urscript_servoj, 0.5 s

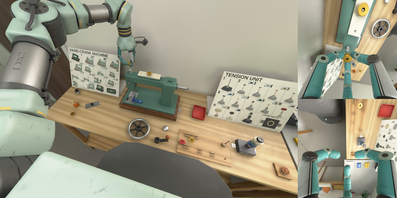R joints 147 74 -122 132 -105 120 -134, 304 -349 397, 0 0 -100, 86 -51 0, 40, tips 0 -28 133, 24 14 133, -24 14 133. L joints 108 32 -115 65 -101 99 -137, 617 278 316, 1 0 -100, -71 -70 -1, 20, tips 0 18 146, 15 -9 146, -17 -9 146. Torso joints 464. Base. Head 16 51. Camera 100 20 694, 61 17 -77, 27 -96 0
servoj([2.5587, 1.2867, -2.1293, 2.3117, -1.8400, 2.0990, -2.3443]) # right
rq_move(183) # right
set_thumb([0.000, -0.028, 0.133]) # right
set_index([0.024, 0.014, 0.133]) # right
set_middle([-0.024, 0.014, 0.133]) # right
servoj([1.8835, 0.5566, -2.0021, 1.1368, -1.7600, 1.7353, -2.3951]) # left
rq_move(219) # left
set_thumb([0.000, 0.018, 0.146]) # left
set_index([0.015, -0.009, 0.146]) # left
set_middle([-0.017, -0.009, 0.146]) # left
set_torso([0.464])
set_base([0.000, 0.000, 0.0000])
set_head([0.2756, 0.8827])

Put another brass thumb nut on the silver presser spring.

set_middle([-0.025, 0.014, 0.132]) # right
servoj([1.8795, 0.5650, -2.0014, 1.1497, -1.7625, 1.7271, -2.3864]) # left
rq_move(245) # left
set_thumb([0.000, 0.009, 0.143]) # left
set_index([0.005, -0.003, 0.142]) # left
set_middle([-0.006, -0.003, 0.141]) # left
set_base([0.000, 0.000, -0.0001])
